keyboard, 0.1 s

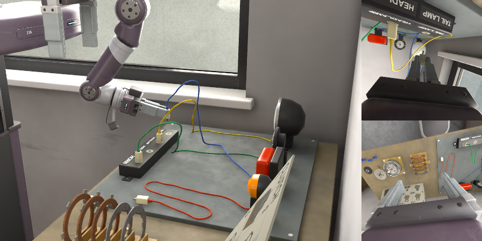R -190 137 779, 0 100 0, 34 0 94, 94. L -59 429 1264, 95 31 -5, 6 0 100, 14. Base. Camera 531, 0 34 94, 100 1 0

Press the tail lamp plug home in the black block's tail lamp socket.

L> f6 s1 x14
